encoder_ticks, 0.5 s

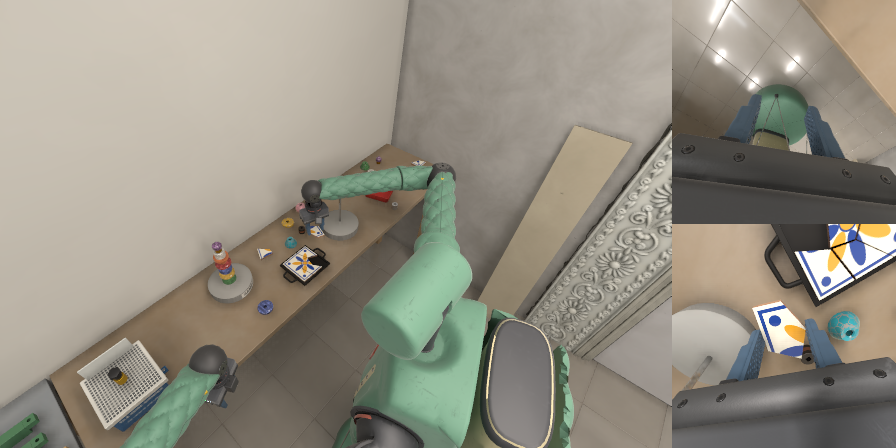R joints 56 85 -58 122 86 -89 -105, 580 -512 97, 1 0 -100, 61 79 0, 49. L joints 107 52 -114 138 -91 75 -87, 518 173 96, 0 0 -100, 18 -98 0, 52. Torso joints 613. Base. Camera 88 359 1139, 29 -64 -71, -91 -41 -1
2687,3012,1385,3440,3024,1031,848,49,3266,2645,752,3614,1014,2904,1061,52,613,0,0,2048

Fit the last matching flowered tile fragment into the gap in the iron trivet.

2655,2981,1374,3563,2986,1036,779,43,3266,2643,752,3613,1014,2904,1062,52,613,0,0,2048
